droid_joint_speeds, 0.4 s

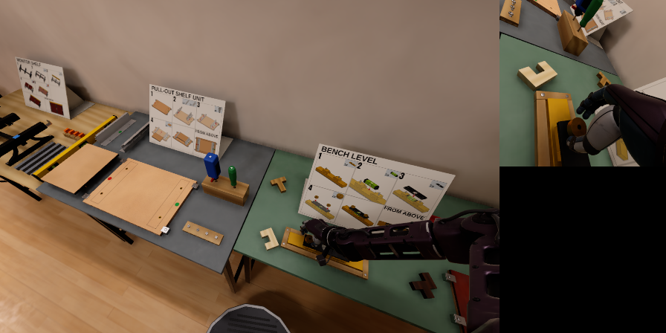R joints 70 45 -135 98 -18 -26 108, 413 -162 888, 1 2 -100, 84 55 1, 35, tips 12 15 104, 20 62 105, 5 62 106, -8 33 56, -18 33 50. Torso joints 869. Base. Camera 128 8 1586, 64 8 -77, 13 -99 0

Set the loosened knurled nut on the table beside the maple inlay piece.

[-0.60, -0.19, 0.85, 0.15, 0.94, -1.70, 0.58, 0.66, -0.001, 0.010, 0.000, 0.001, -0.013, 0.000, 0.000, -0.015, 0.000, 0.000, 0.000, 0.000, 0.000, 0.000, 0.000, 0.000, 0.000, 0.000, 0.000]
